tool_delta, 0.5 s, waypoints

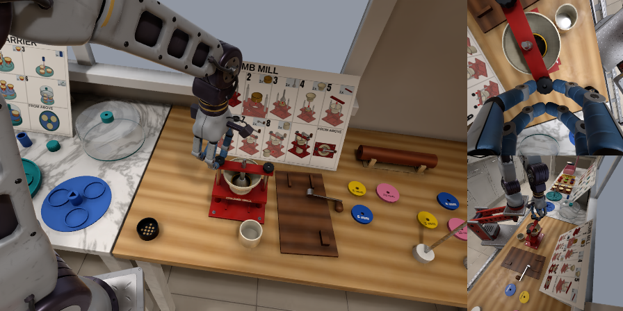R -16 518 451, 0 100 0, -46 0 -89, 21, tips 18 -18 147, 18 18 147, -18 6 142, -18 -6 142. Base. Camera 708, 5 75 66, 100 -7 0

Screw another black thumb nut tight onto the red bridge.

R503510491500500434503t500499500i500502500m500503500r500497500 B500500500
